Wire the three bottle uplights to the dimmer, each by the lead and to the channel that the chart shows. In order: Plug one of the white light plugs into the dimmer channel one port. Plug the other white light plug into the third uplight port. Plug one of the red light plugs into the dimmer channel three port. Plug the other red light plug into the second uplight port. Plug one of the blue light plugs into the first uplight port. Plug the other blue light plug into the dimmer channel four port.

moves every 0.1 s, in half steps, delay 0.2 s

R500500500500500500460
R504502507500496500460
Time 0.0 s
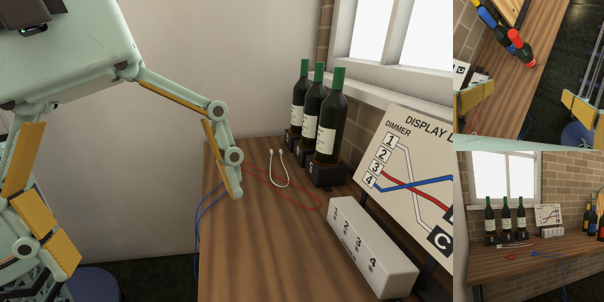C526 R477546297530594483408524469176e382380350

R509506522499490501460
R515510538496484501460
R521512548496480501460
R525514558494476502460
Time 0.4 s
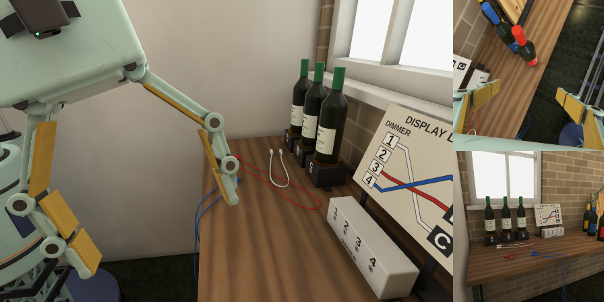C526 R479547302531594484410523463139e383380351

R526518565491474502460
R528518571489472502460
R530516570487472501460
R528516568489472499460
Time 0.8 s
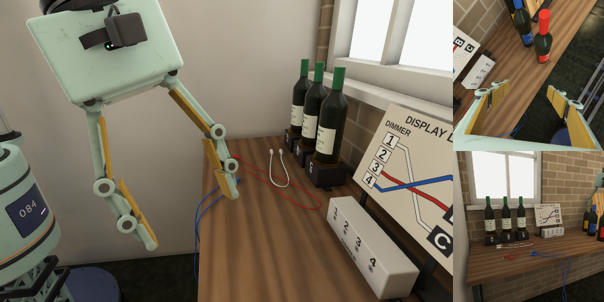C526 R485551315532593483419518444094e388381358

R526516565489474496460
R525516561492476494461
R523516559495474494500
R522516558498474494500
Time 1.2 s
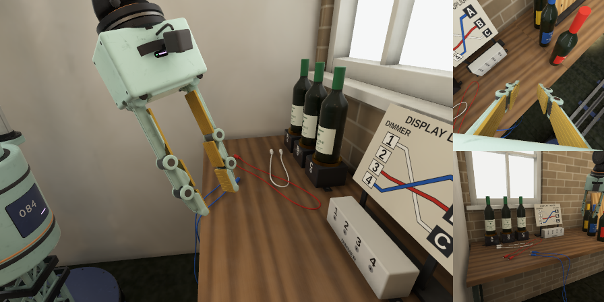C526 R491554329537591481432513428037e392382365

R525518564498472494500
R526522568496470496500
R527524572499468496500
R527522572503468495500
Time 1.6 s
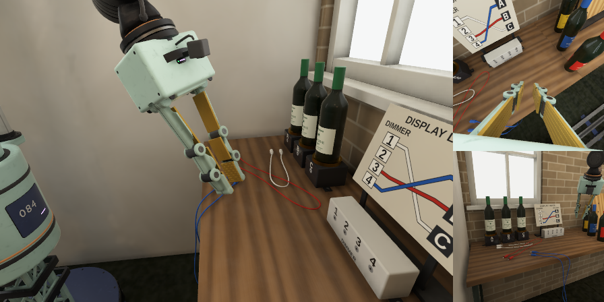C526 R497557343542590486449511415027e396384369

R524520569506468495500
R522522566506468498500
R523522565507468502500
R526520568507466502500
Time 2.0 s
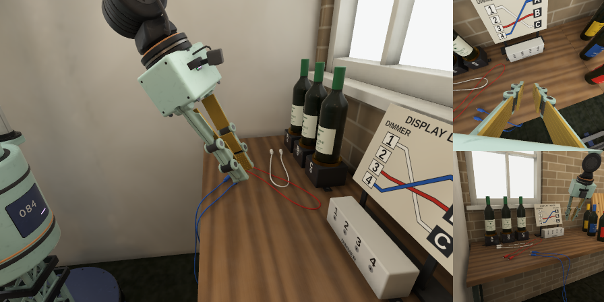C526 R503561358547588497470513405027e401386372

R528522577505462503500
R532522578501462504500
R530518570500466503500
R528514568500466503500
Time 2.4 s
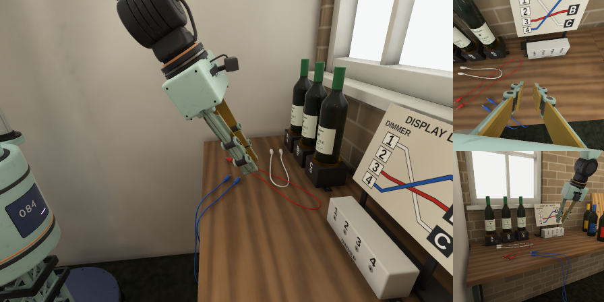C526 R508566373544589509493513401027e408391374

R531516568499468501500
R533514570500468500500
R533514570499468499500
R531514568500468497500
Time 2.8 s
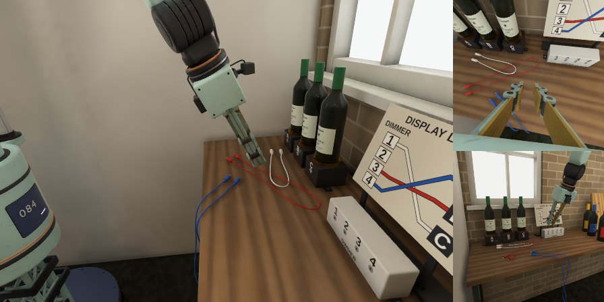C526 R514569388539591517518511402027e415396379

R530514570500468497500
R531514568499468496500
R531516571499468496500
R530516570502470496500
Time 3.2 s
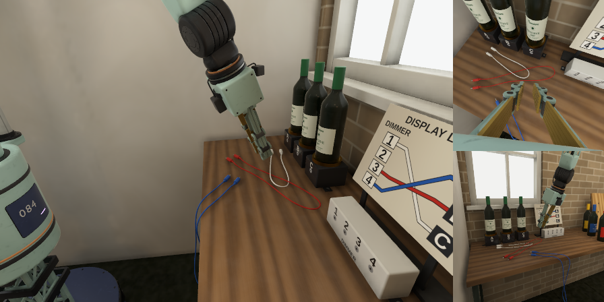C526 R521573403534591524541508409027e422401385

R531516568503470495500
R530516570502468493500
R531514571502468493500
R533516570503468495500
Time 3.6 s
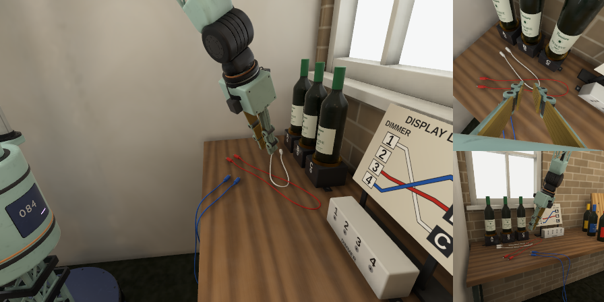C526 R527577419530590531561506421027e429408391

R533516570503468495500
R530516570505470493500
R530516570505470493500
R533518570505470493500
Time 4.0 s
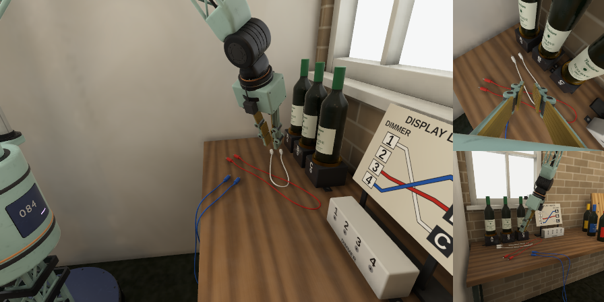C526 R533581434524590538579505438027e436416397

R531520571505468493500
R528522568505468493500
R530528567506470495500
R529532565507470493500
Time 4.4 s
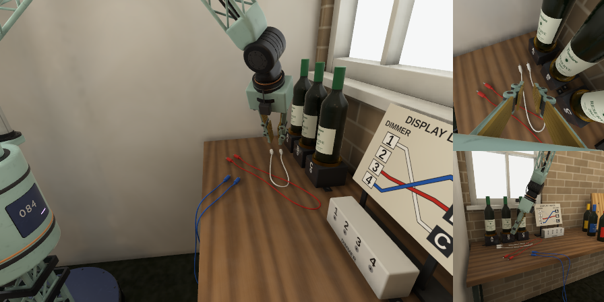C526 R539586450517589543591503459027e444426403

R525536558507470493500
R520538549506474495500
R519540539506478495500
R514540531506480495500
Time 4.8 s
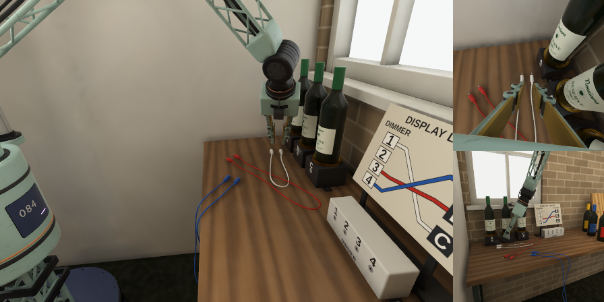C526 R544593462508587548598501481027e452439408

R510532520504486496500
R505516509503494497500
hold
hold
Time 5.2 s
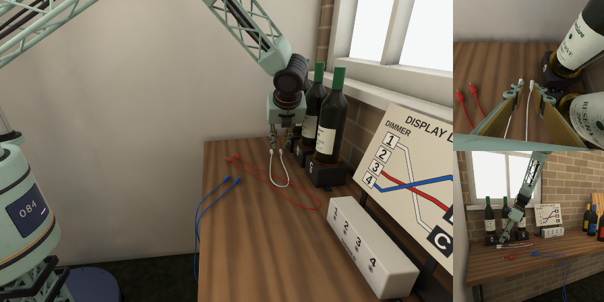C526 R546600467504586551600500493027e457448410

hold
R505508506501500492500
R511514512500500484500
R510516515498502483500
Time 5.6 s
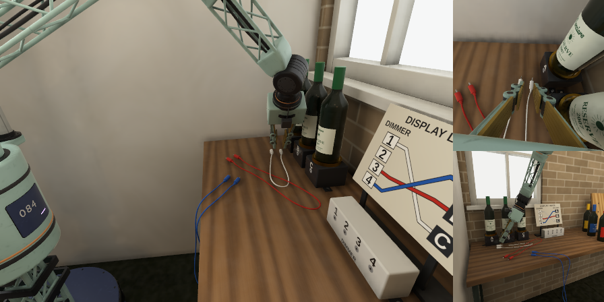C526 R547600467506586551600497492027e456447410

R509516513498502483500
R506520510
R502526509
R501522504
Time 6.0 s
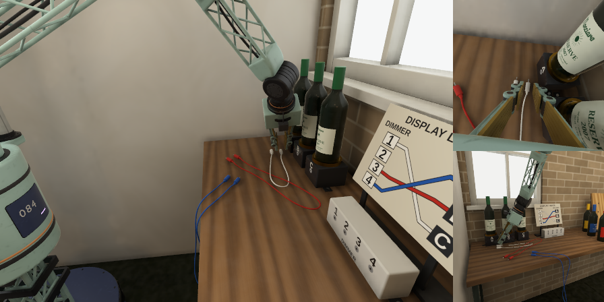C526 R549604470516585551599487492027e456447413

R500516503
R500510500
hold
hold
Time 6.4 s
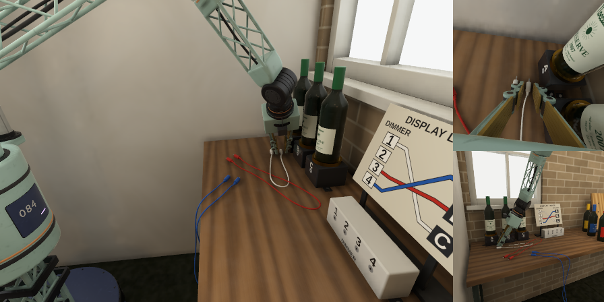C526 R549608471516585550599487492027e457449414

hold
R501502501499500499473
hold
hold
hold
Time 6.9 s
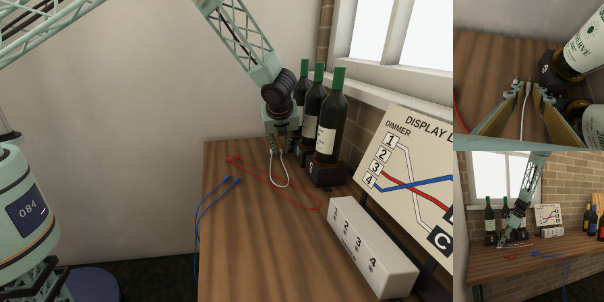C526 R549608471516585550599486492027e457449414

R500500500
hold
hold
hold
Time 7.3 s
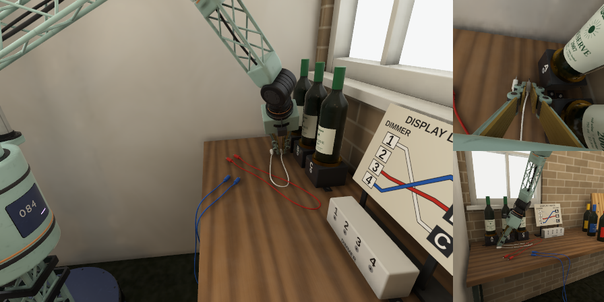C526 R549608471516585550599486492012e457449414

R488484495
R475466490501504501500
R463448477501514504500
R458444465500524506500
R458444441499530508500
R467450420501534510500
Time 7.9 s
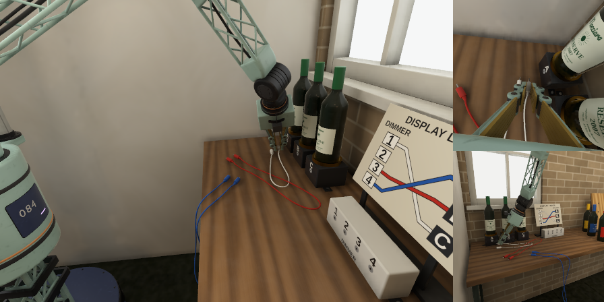C526 R543601467520585550598487484012e450436411

R479470407502534511500
R489484397501534510500
R499496394501536510500
R504500390502536509500
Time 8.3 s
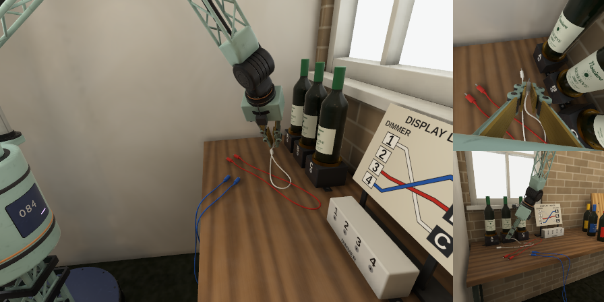C526 R537591449528585545591492459012e443424401

R504504390501536507500
R505504391502538506500
R504502393502538506500
R504504393502538506500
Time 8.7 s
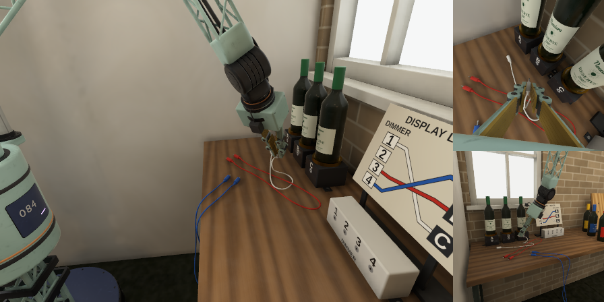C526 R538591426535585539576499435012e441421389

R504504393502536506500
R505502391502538506500
R505502391504538504500
R505502391503538503500
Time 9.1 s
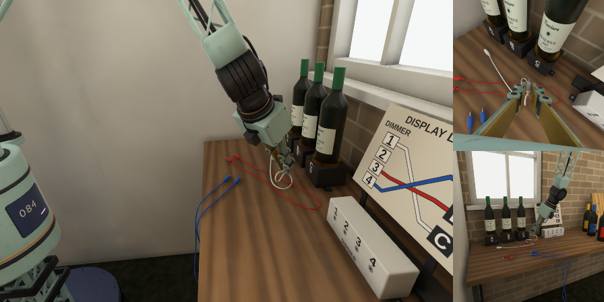C526 R539591402541585532555505417012e440420378

R508506391503536503500
R510510397503536503500
R517518408504534502500
R522522425503530500500
